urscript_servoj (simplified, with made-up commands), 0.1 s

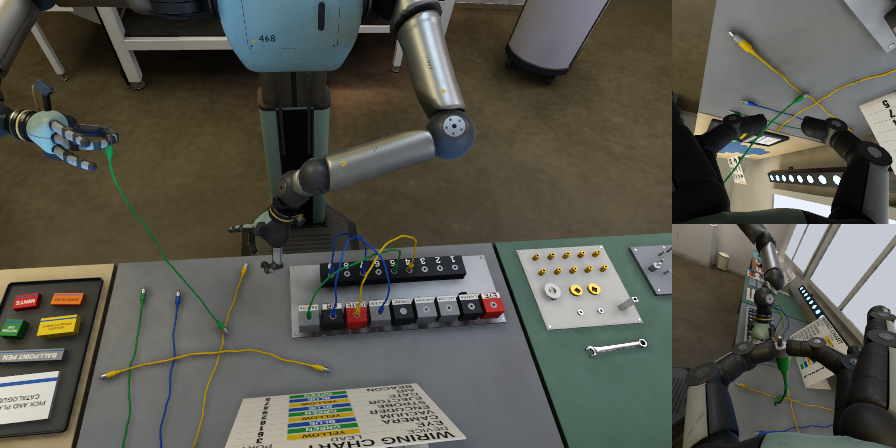R joints 109 113 -115 111 -43 70 102, 361 -364 459, 24 97 -9, 85 -16 50, 6, tips 0 -15 128, 23 86 142, 0 8 130, -23 78 145. L joints 68 16 -100 100 -44 -32 7, 464 -115 147, 26 -43 -86, 86 51 0, 32, tips 0 26 129, 23 -102 129, 0 -24 131, -23 -103 129. Torso joints 847. Base. Camera 974 -16 1049, -56 10 -83, 10 99 5
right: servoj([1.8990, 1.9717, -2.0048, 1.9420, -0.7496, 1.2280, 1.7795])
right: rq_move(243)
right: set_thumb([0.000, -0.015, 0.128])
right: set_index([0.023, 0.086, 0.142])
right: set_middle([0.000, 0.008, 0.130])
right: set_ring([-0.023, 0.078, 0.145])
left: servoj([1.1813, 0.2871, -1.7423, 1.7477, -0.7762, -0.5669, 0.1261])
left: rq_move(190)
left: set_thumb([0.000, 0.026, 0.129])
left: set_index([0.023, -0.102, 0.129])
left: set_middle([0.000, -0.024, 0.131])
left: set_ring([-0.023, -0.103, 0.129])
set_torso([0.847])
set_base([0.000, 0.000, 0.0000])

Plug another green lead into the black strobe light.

right: servoj([1.9642, 1.9626, -2.0375, 1.9752, -0.7072, 1.1610, 1.8726])
right: rq_move(255)
right: set_thumb([0.000, 0.000, 0.119])
right: set_index([0.023, 0.087, 0.141])
right: set_middle([0.000, -0.017, 0.109])
left: servoj([1.1813, 0.2879, -1.7423, 1.7470, -0.7754, -0.5655, 0.1250])
left: set_index([0.023, -0.103, 0.130])
left: set_middle([0.000, -0.024, 0.130])
set_base([0.000, 0.000, -0.0001])
